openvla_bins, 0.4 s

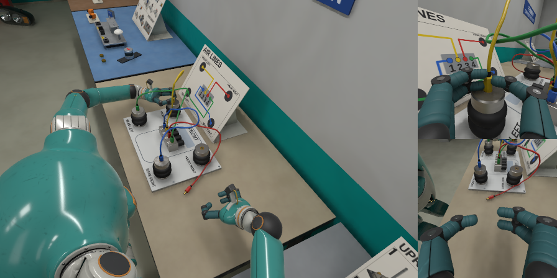R 16 189 838, -50 -8 86, 82 -37 45, 30, tips 0 -24 130, 12 23 130, -12 23 130. L -163 -192 1291, 94 19 -29, -34 66 -67, 6, tips 0 14 129, 12 -8 130, -12 -11 131. Base. Camera 1668, 6 -71 -70

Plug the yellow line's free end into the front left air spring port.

128 128 128 128 128 128 61 128 128 128 128 128 128 128 128 128 129 124 124 128 128 128 0 128 128 128 128 128 128 128 128 128 128 128 128
